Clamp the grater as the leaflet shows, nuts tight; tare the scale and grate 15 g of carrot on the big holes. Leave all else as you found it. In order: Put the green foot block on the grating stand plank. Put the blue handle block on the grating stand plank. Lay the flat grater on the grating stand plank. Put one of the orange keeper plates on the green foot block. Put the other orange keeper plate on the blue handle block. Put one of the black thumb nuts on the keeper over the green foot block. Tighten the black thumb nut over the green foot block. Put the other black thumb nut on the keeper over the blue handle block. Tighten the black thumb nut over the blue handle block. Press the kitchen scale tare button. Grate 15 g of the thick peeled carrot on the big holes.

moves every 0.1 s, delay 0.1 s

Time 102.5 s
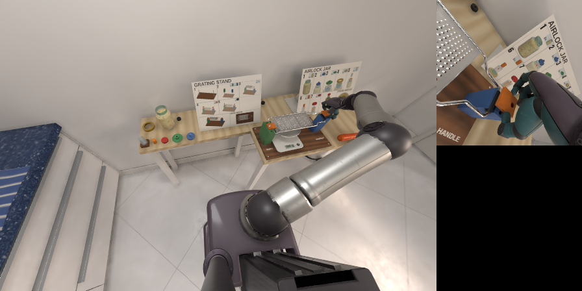C558 R664653402530595507476500597022t517521606i517572608m506544568r490542560l478540554e612576302

R498507498
R498507498
R499507499
R499506499
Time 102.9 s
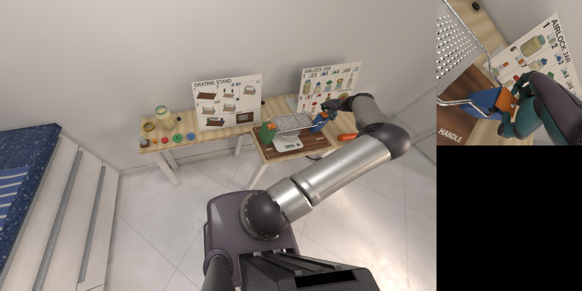C558 R664655402531595507476500597022t517521606i517572608m506544568r490542560l478540554e613577302

hold
hold
hold
hold
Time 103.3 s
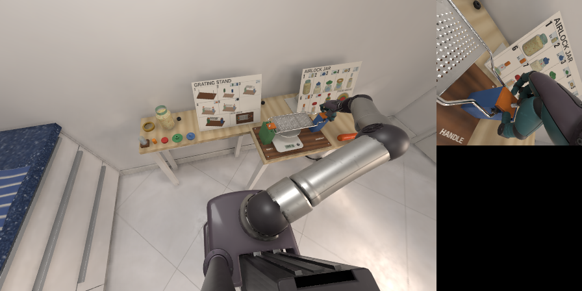C558 R664657402530595507476500597022t517521606i517572608m506544568r490542560l478540554e613578302

hold
R498499499
R497499499
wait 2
R499499499t500502500i501496499
Rr500500499
Ri501496498m500500499
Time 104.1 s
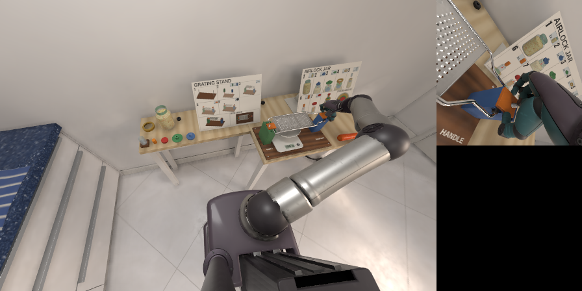C558 R664657402531595507476500597022t516521607i517572608m506544568r490542560l478540554e613578302

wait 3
R498498499i500498499
Rt500501500i500499500
Rt500499500i500501500
R498499499t500497500i500503500
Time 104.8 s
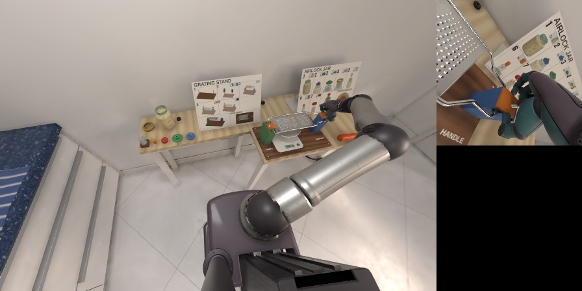C558 R664657402530595507476500597023t516521607i517572607m506544567r490542560l478540554e613578302

Rt498495500i500504500
Rt500496500
Rt500498500m500500503r500500502l500500502
Rt501500500m500499505r500500503l500500503
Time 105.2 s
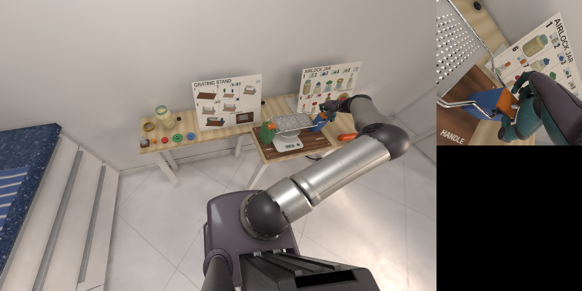C558 R664657402530595507476500597029t515516607i517576607m506544567r490542560l478540554e613578302

Rm500500505r500500503
Ri499501500m500500504
Rr500500502l501500502
Rm500500502
Rr500500502
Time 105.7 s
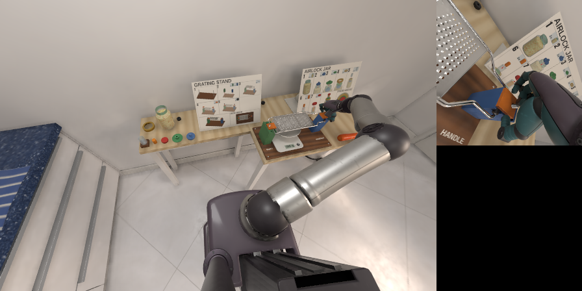C558 R664657402531595507476500597029t516516607i516577607m506544573r490542564l478540558e613578302

Rr500499501l500499501
Rr500499501
R499497497r500499501
R499491488
R498482476
R497472461
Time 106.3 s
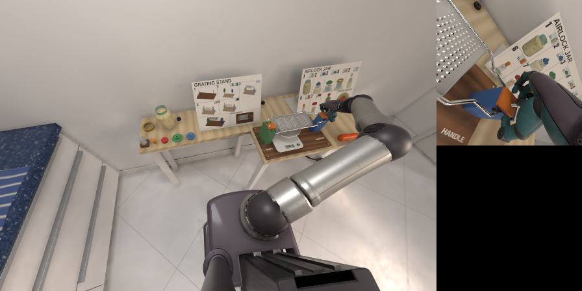C558 R664656401531595507476500597029t516516607i516577607m506544574r490540566l478539559e613577301

R496463450t501503499
R494459443t501504499
R490457440t500502500i500499500
R481458442t500503499i500497499m500500499r500500499l501500499
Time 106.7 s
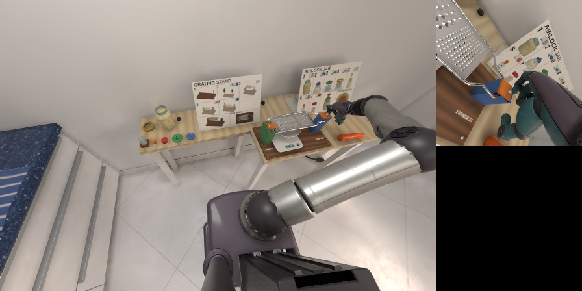C558 R663646387531595508476500597027t516519606i516578607m506544574r490540566l478539559e612566289

R470461445t500502500i500496500m500499500r500500501l501500500
R455468455499500502500t500501500i500498500r500499500
R443477466i500498501m500500501r500500501l500500501
R433487481499499504500t500501500i500498500m500500499r500500499l500501500
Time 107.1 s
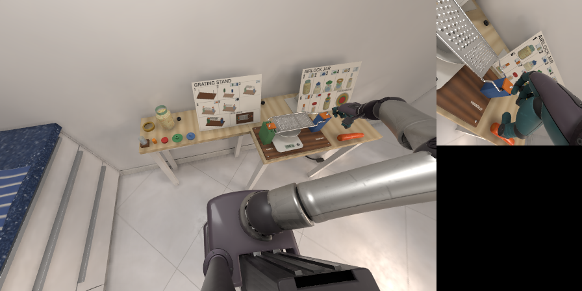C558 R654634371531595508476500597023t516521606i516574607m506543574r490540566l479539559e605552274

R428496493499499504500t500499500i500499500m500501500r500501500
R427503503499499505500t500501499i500498499m500500499r500500499
R426507509498500505500t501500500i500501500m500500501r500500501
R426509511498500506500i500501500l500499501
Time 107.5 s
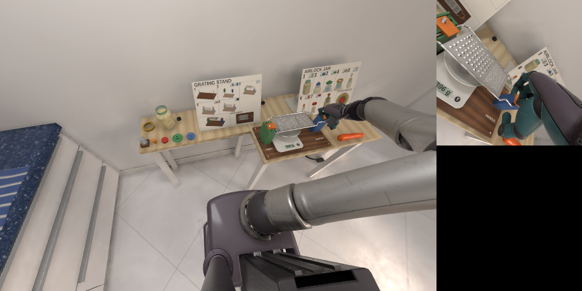C558 R633633368527596507475500597022t516521606i517572607m506543574r490540566l479540559e595542269

R426509513498499506500t500499501
R427509513499499506500
R427509513499499505500
R427510513499500505500
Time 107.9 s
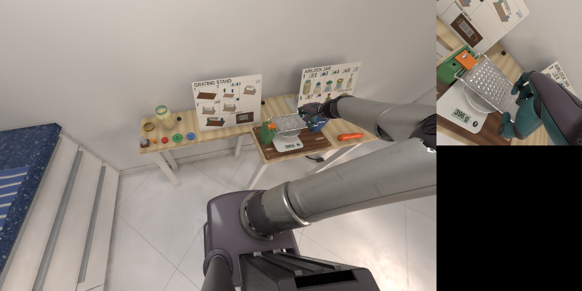C558 R610636372521598505475500597023t517521607i517573607m506543575r490540567l479539560e587537273

R427510513499500505500
R427510513499500506500
R428510513499499506500
R427510513499499506500
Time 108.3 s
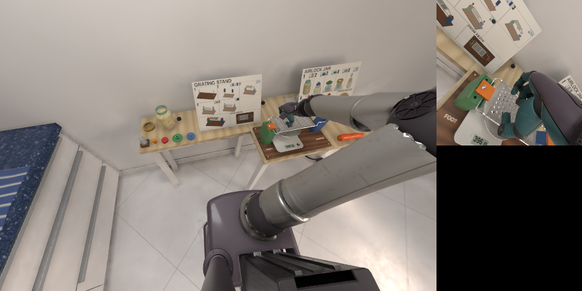C558 R588639377516599504475500597023t516521607i517573607m506543575r490540567l479539560e579533279

R428510513499499505500
R427510513499500505500
R431509512499500505500
R448506508
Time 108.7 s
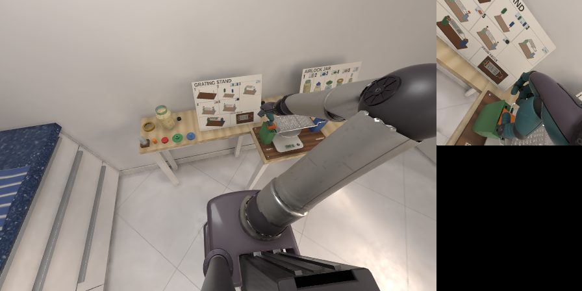C558 R563643381509600503474500597023t516521607i517573607m506543575r490540567l479539560e569531289

hold
hold
hold
hold
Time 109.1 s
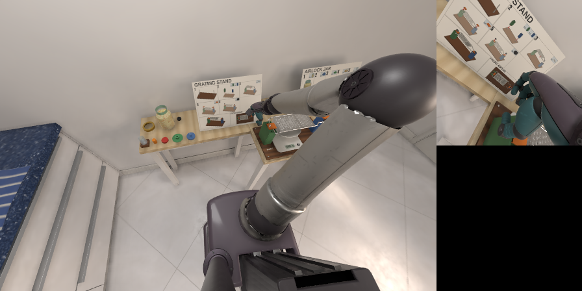C558 R555644382508600502474500597023t516521607i517573607m506543575r490540567l479539560e565531291

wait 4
R501500499
hold
hold
R479502504499500502500
R457505508499499503500
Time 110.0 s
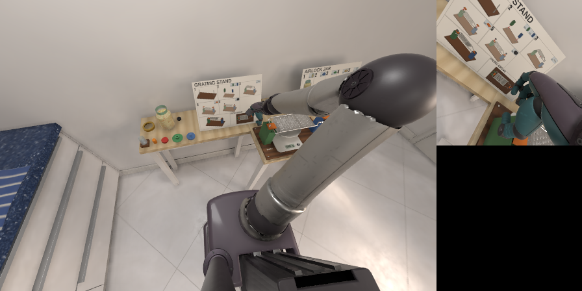C558 R555644382507600502474500597023t516521607i517573607m506543575r490540567l479539560e566531292

R438508511499499504500
R430509512499499505500
R428510512499500505500
R428510513499500505500
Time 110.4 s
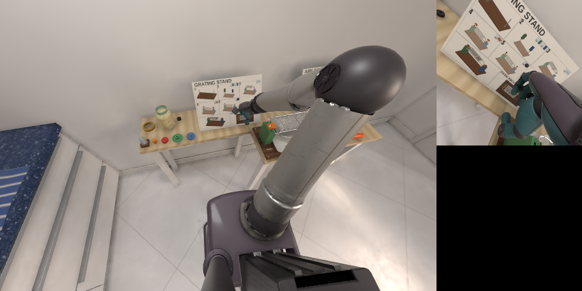C558 R537646386503600501473500596023t516521607i517573607m506543575r490540567l479539560e558532298

R428510513499500505500
R428510513499500505500
R428509513499499505500
R428509513499499505500
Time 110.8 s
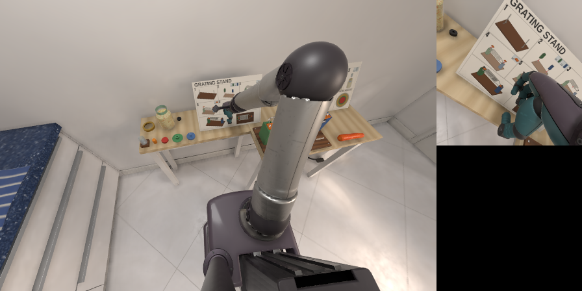C558 R515650390498600499473500596023t516521607i517573607m506543575r490540567l479539560e545534305

R427509513499499505500
R428510513499500506500
R428510512499500506500
R428510512499500506500
